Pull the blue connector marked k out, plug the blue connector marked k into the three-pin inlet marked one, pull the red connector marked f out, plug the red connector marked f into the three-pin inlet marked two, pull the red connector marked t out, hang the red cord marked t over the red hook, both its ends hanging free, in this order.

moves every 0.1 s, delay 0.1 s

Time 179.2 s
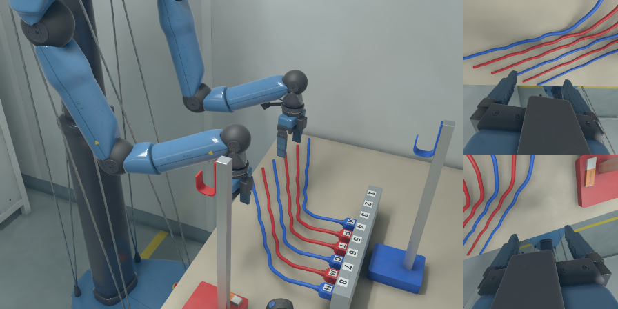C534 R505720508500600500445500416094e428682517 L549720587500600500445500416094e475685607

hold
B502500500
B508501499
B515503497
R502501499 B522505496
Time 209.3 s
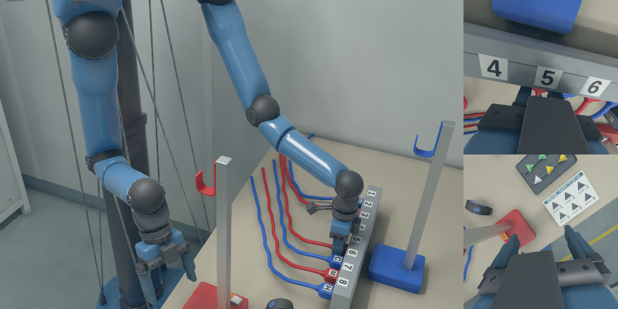C534 R471718438521594474423500436094e419685520 L578752505501600499465500406033e523671561

L486499510501513502500
L485500507501502502500
L483500504502489503500
L484500506502499503500
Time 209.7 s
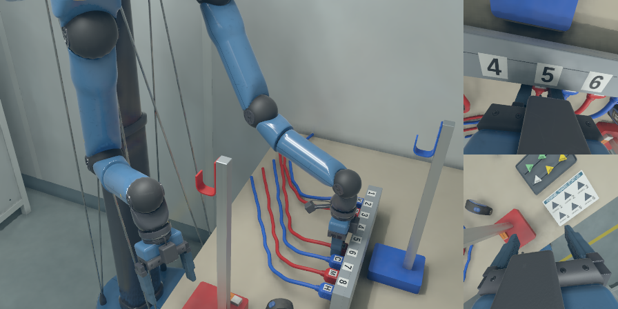C534 R471718438521594474423500436094e419685520 L578752505503600499462500407033e522672562

L486500510501512503500
L485500507501502503500
L483500504502489503500
L485500506502499503500
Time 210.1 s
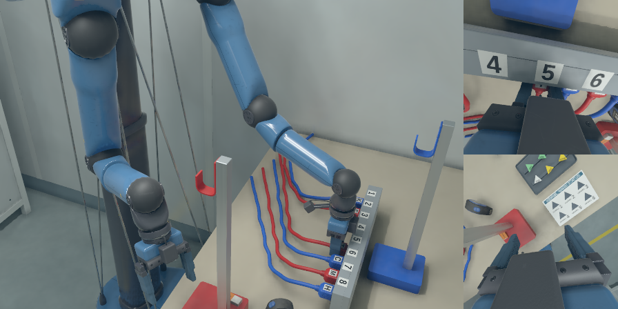C534 R471718438521594474423500436094e419685520 L577752505502600499462500407033e521672562

L489500509501513503500
L491501507501507502500
L496500501501496500500
L499500498500494500500
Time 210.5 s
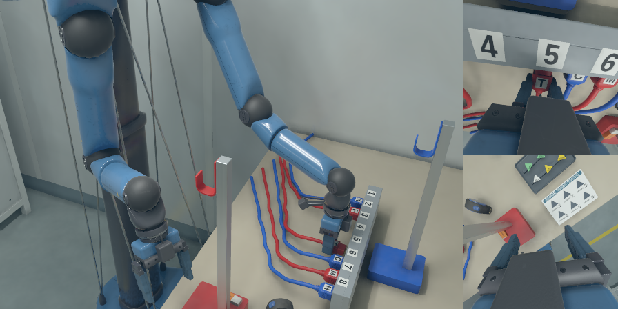C534 R469717439522594474423500436094e418685520 L573752508500600500457500409033e520673563

hold
hold
hold
hold
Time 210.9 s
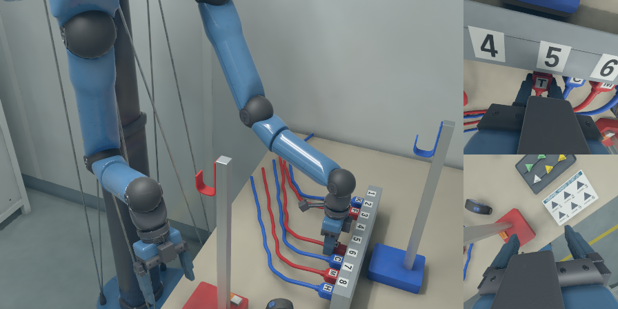C534 R470718439522594474423500436094e419685520 L573752507500600500461500408033e520673563

hold
hold
L500499500
hold
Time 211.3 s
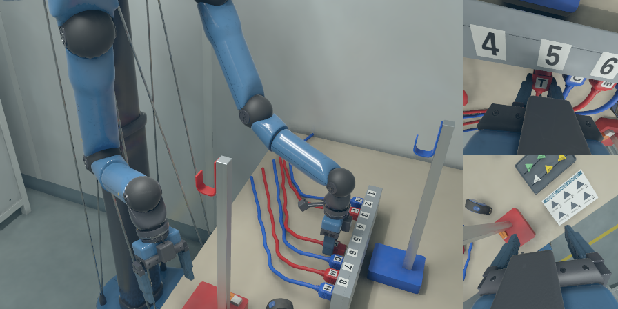C534 R470718439522594474423500436094e419685520 L573752507500600500461500408033e520673563

hold
hold
L493499506
L489501512500501500500
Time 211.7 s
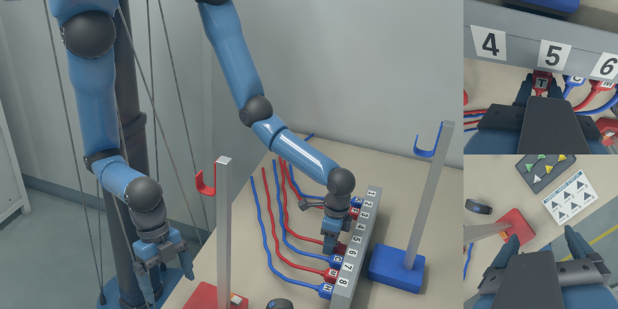C534 R470718439522594474423500436094e419685520 L573752507500600500461500408033e519673563

L497505518500504500500
L509507524500507500500
L517510530500509500500
L520511534500510500500
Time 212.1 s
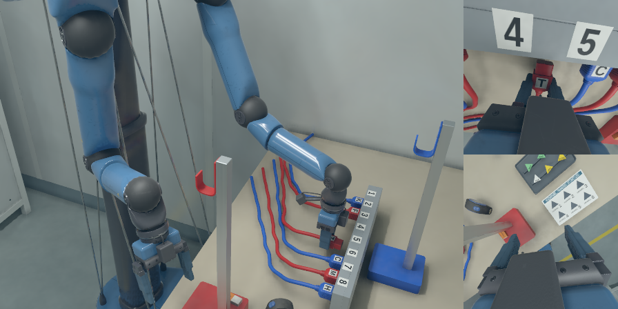C534 R470718439522594474423500436094e419685520 L573754516500600500454500411033e516677569

L518510531501510500500
L514509524501508500500
L508510514500505499500
L504511507
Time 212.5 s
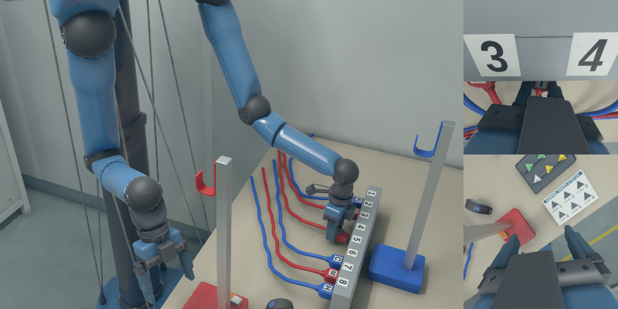C534 R470718439522594474423500436094e419685520 L580759529499600500443500418033e519677574

L501507503
hold
L500500500500500500500
hold
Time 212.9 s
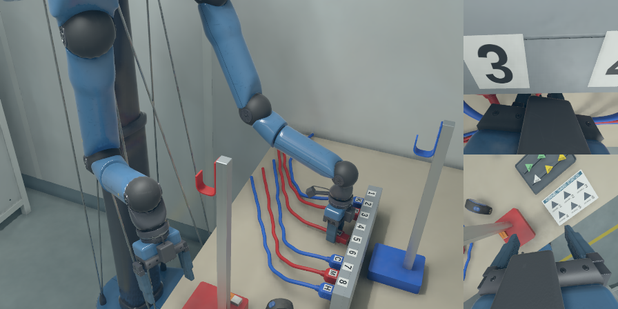C534 R470718439522594474423500436094e419685520 L581762530500600500442500418033e519677574

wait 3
L500500500
L501500500
hold
hold
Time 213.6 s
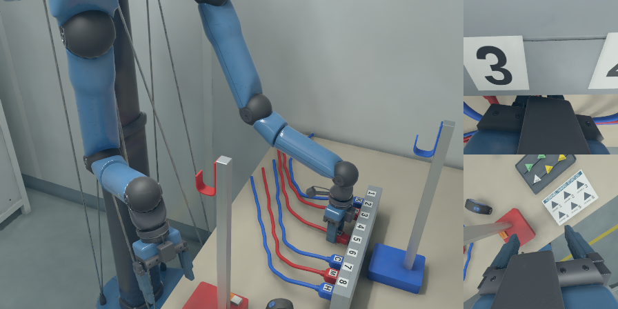C534 R470718439522594474423500436094e419685520 L581762530500600500443500418033e520677574

hold
L500500500500500500521
hold
hold
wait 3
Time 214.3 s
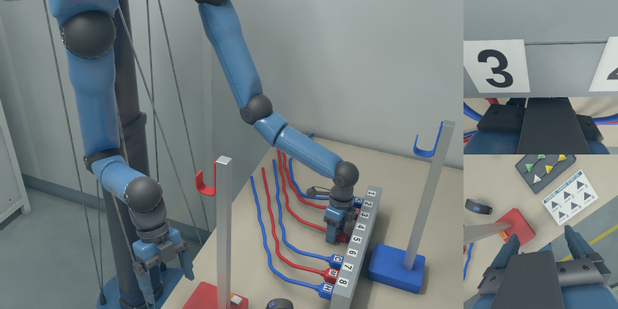C534 R470718439522594474423500436094e419685520 L581762530500600500443500418054e520677574

hold
hold
L499485500
L497471502
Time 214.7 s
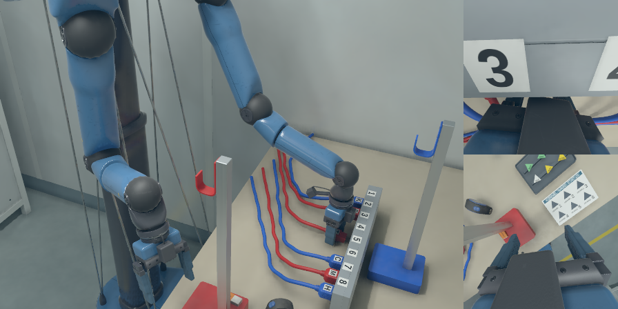C534 R470718439522594474423500436094e419685520 L581761530500600500443500418054e520677574

L491464508
L486463514500502500500
L486476516500509500500
L488492515500515501500
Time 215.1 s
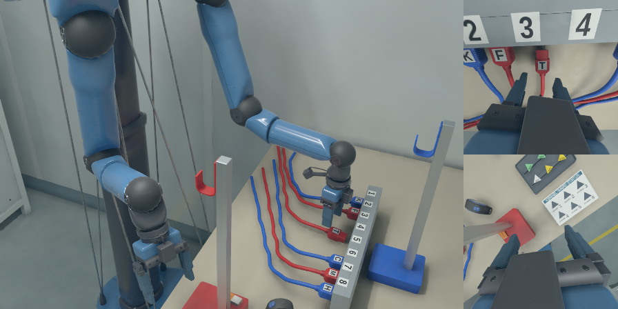C534 R470718439522594474423500436094e419685520 L577746533501600500440500420054e513681579

L486501517501518501500
L482504521501519500500
L479504524500519500500
L478503525500518500500
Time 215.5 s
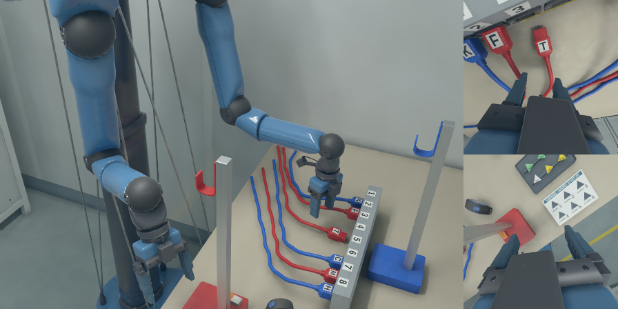C534 R470718439522594474423500436094e419685520 L570746542500600500420500440054e505684585

L478503526500518500500
L479504525500518500500
L479504525500518500500
L479504525501518500500
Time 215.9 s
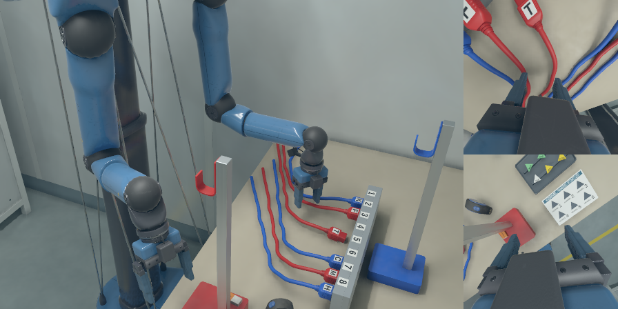C534 R470718439522594474423500436094e419685520 L561747553500600500407500464054e493686593

L479504524501518500500
L480503523500517500500
L484502519500514500500
L489502513500510500500
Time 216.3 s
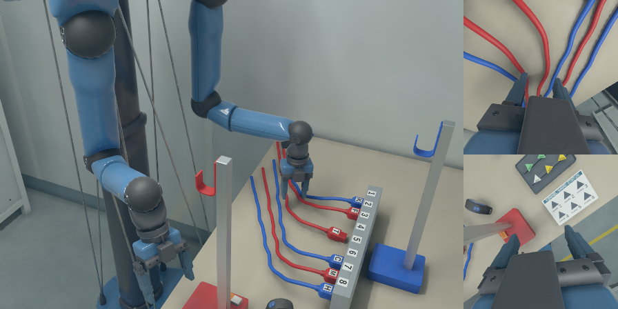C534 R470718439522594474423500436094e419685520 L551749563500600500400500490054e482686600

L495501506
L499500502
L500500500501500501500
hold
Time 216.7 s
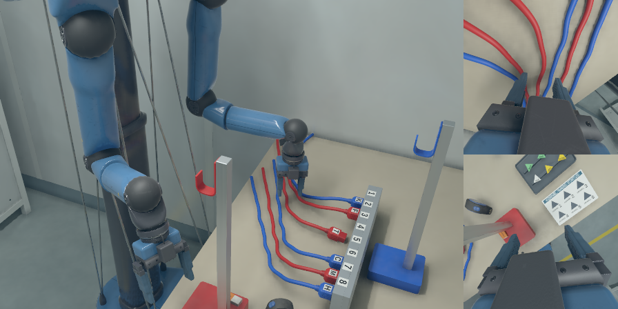C534 R470718439522594474423500436094e419685520 L549749566500600500400500496054e478686602

L500500500500500500500
hold
L500500502500500500474
L501505508500501500500
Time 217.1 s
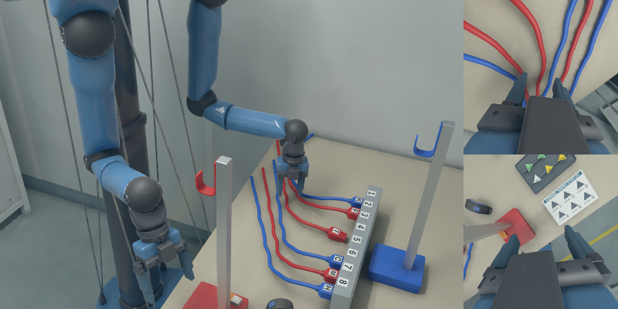C534 R470718439522594474423500436094e419685520 L549749566500600500400500497054e478686602

L501510515500503500500
L501512518500504500500
L501513517500503500500
L501514511
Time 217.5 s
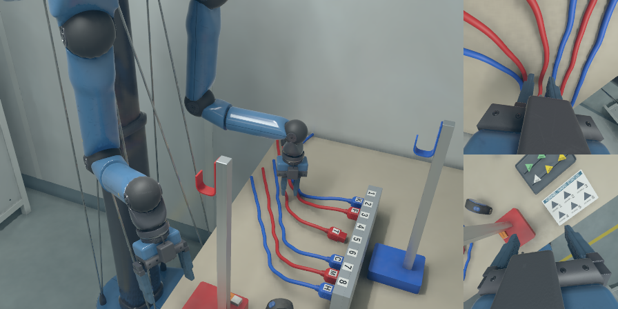C534 R470718439522594474423500436094e419685520 L550754572499600500400499501028e477686602

L500515505500501499500
L500515501
L500514500
L500508500
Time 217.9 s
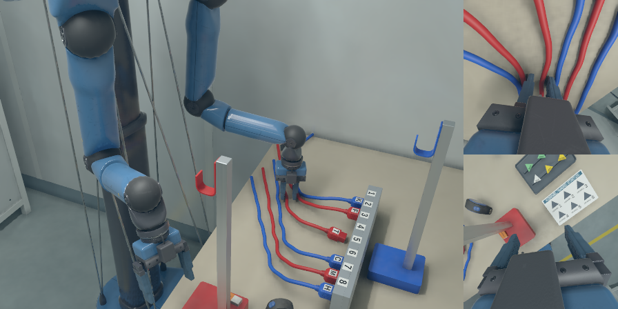C534 R470718439522594474423500436094e419685520 L550761574500600500400500502028e476686601

L500503500
hold
hold
L500499500500500500472
hold
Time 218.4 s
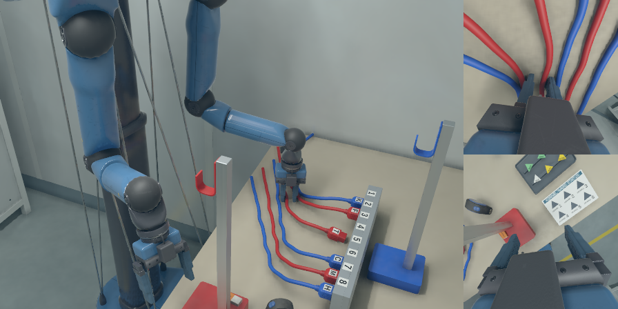C534 R470718439522594474423500436094e419685520 L550762574500600500400500502028e477686601

hold
hold
hold
hold
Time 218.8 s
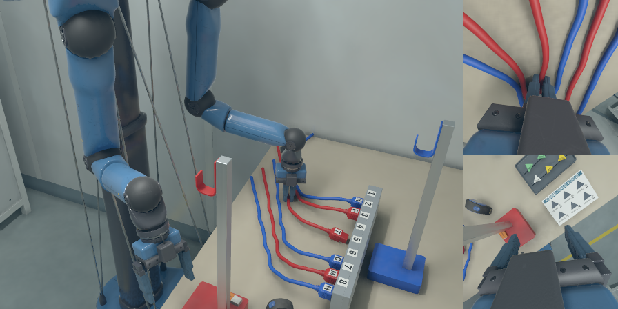C534 R470718439522594474423500436094e419685520 L550762574500600500400500502010e477686601

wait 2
L501486500
L503472499
L507460498
L511453497
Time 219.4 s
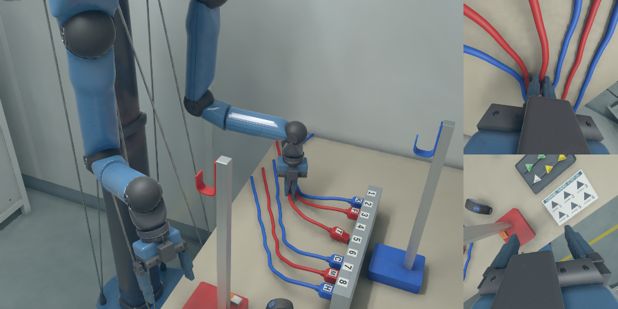C534 R470718439522594474423500436094e419685520 L551754574500600500400500502010e476686601

L514453497499499496500
L515456496497499491500
L517457496496499488500
L518456496495498487500
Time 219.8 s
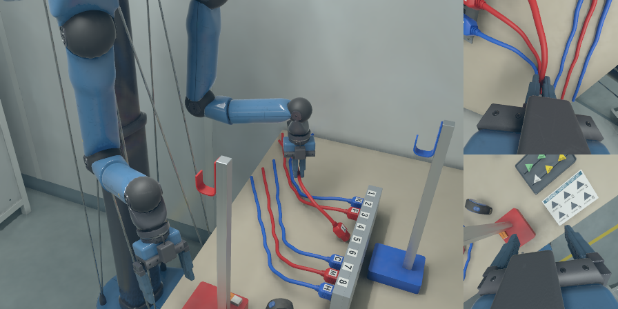C534 R470718439522594474423500436094e419685520 L557733572510599497400510501010e477686601

L519453495495498487500
L519451494496499489500
L520450494497499490500
L521450494496499489500
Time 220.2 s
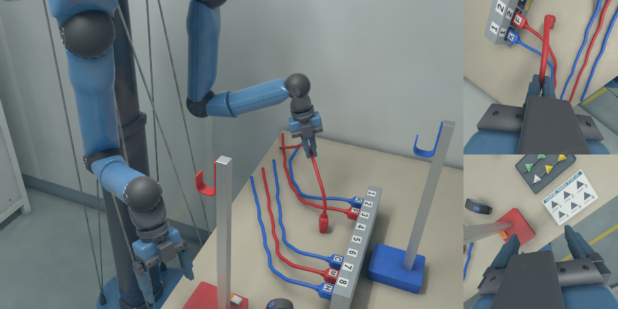C534 R470718439522594474423500436094e419685520 L566712570528596491404528497010e478686600

L520450491496499489500
L520450488496499489500
L520451484495499489500
L520453480493500490500
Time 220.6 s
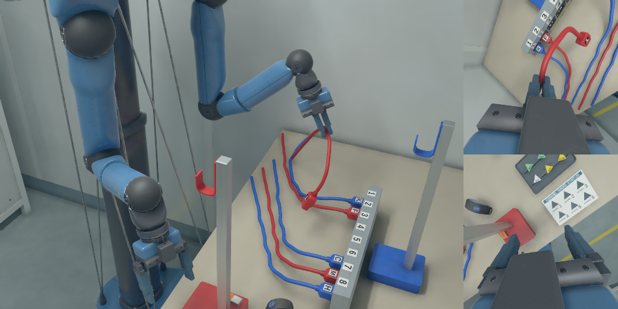C534 R470718439522594474423500436094e419685520 L575690566544589486410543494010e488686597

L520455475492501491500
L520457472491501491500
L519459468490501491500
L518461465490501491500
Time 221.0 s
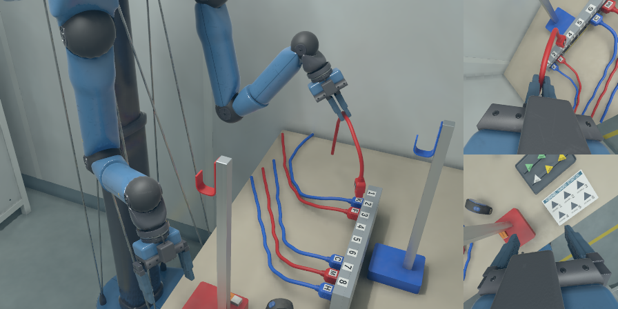C534 R470718439522594474423500436094e419685520 L584671555555579475417554488010e502685591

L518461464490501491500
L518462464490502491500
L518462463489502491500
L518462463489501492500
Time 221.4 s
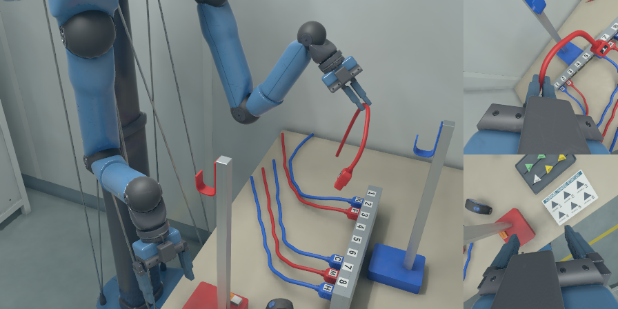C534 R470718439522594474423500436094e419685520 L592654538564567463424563481010e513681583

L517462464490501492500
L516464466491501491500
L512471473492501493500
L508479482494501495500
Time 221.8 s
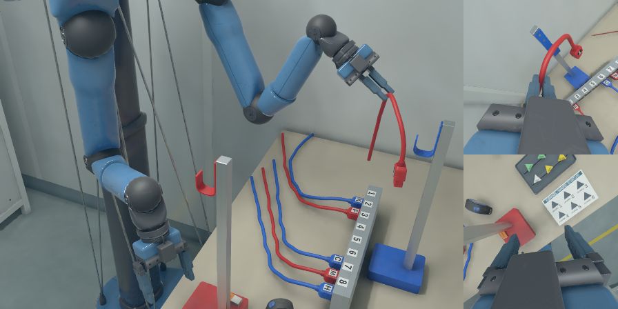C534 R470718439522594474423500436094e419685520 L599638523571553453432568473010e522676574

L504489491
hold
L500499501
hold
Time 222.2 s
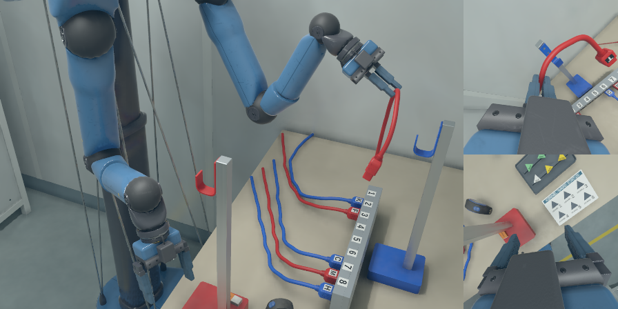C534 R470718439522594474423500436094e419685520 L601634519572548451434569470010e524674572

hold
hold
hold
B497499494
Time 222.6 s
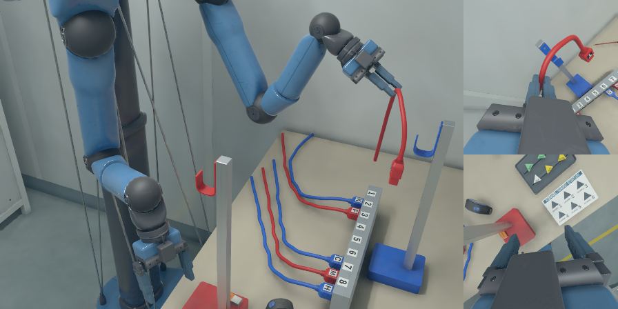C534 R470718439522594474423500436094e419685520 L601634519572549451434569471010e525674572

B493498482
B488497468
B483495456
B478494445
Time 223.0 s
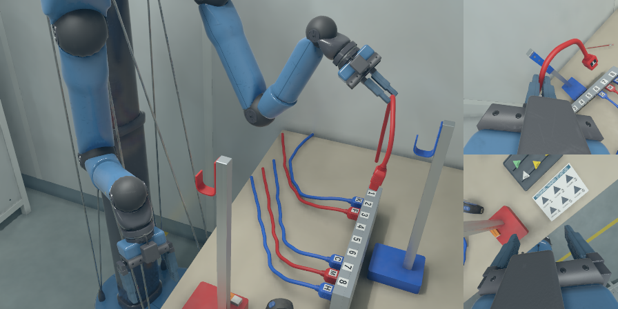C534 R458718438519594472419500441094e413685522 L595635509568549446432569475010e522674568

B474493436
B472493430
B472494429
L500499502499500500500 B473494430
